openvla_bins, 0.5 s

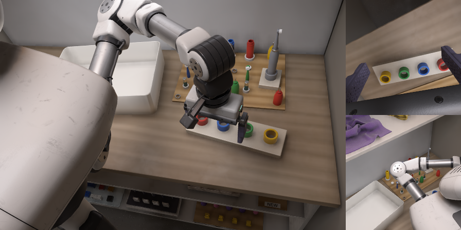R 103 35 671, 15 61 78, -89 -26 38, 110. Base. Camera 800, -16 -60 -78

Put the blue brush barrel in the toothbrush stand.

128 128 128 128 128 128 255 137 123 135
